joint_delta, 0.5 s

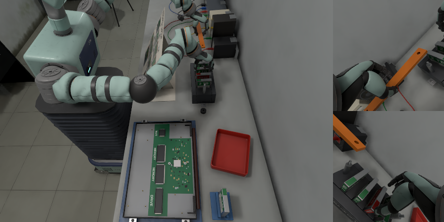R joints 97 29 -72 78 84 -93 99, 617 14 112, -4 0 -100, 100 1 -4, 40, tips 12 4 105, 13 76 105, 5 37 62. L joints 118 70 -109 100 92 -57 79, 612 235 156, 0 -1 -100, -100 -2 0, 17, tips 14 -24 104, 20 -54 105, 5 -53 106. Torso joints 193. Base. Camera 532 -664 743, -10 58 -81, 99 4 -9

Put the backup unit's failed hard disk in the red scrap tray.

R499499499499497502500520t501486498i500514498m500500500 L500500500500500500500485t500488497i499505498m499507498 B500500500
